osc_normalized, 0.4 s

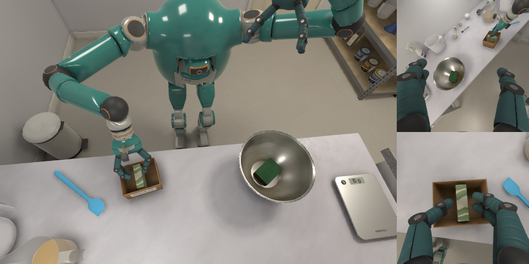R 594 -253 962, 52 5 -85, 17 -98 4, 35, tips 0 -27 145, 12 25 146, -12 25 146. L 385 168 1290, 69 -41 -60, -67 -66 -33, 126, tips 0 75 145, 12 -74 147, -12 -74 147. Camera 815 -87 1638, -46 8 -88, 11 99 3

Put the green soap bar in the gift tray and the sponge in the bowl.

[-0.217, -0.016, 0.398, 0.000, 0.000, 0.000, 0.44, 0.000, 0.000, 0.000, 0.000, 0.000, 0.000, 0.000, 0.000, 0.000, 0.000, 0.000, 0.000, 0.000, 0.000, 0.000, -1.00, 0.000, 0.000, 0.000, 0.000, 0.000, 0.000, 0.000, 0.000, 0.000]
